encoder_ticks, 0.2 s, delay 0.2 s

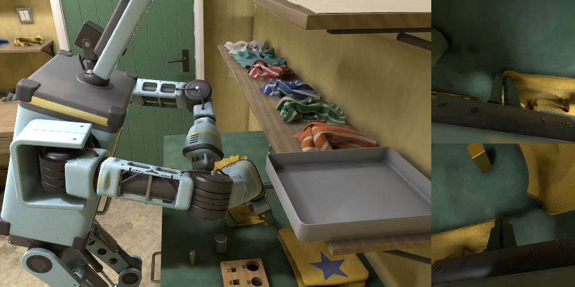R joints 103 15 -110 81 -124 57 82, 602 -53 819, 46 5 -89, 2 -100 -5, 3. L joints 112 -5 -124 94 -122 66 -67, 467 -55 818, 47 3 -88, 0 100 3, 6. Torso joints 448. Base. Camera 320 -954 1600, 9 88 -47, 99 -10 0
3223,2223,796,2970,633,2694,2980,3,3328,1987,642,3112,662,2802,1290,6,448,0,0,2048

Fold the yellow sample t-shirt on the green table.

3223,2224,797,2972,635,2697,2979,1,3331,1989,642,3116,666,2805,1289,7,448,0,0,2048
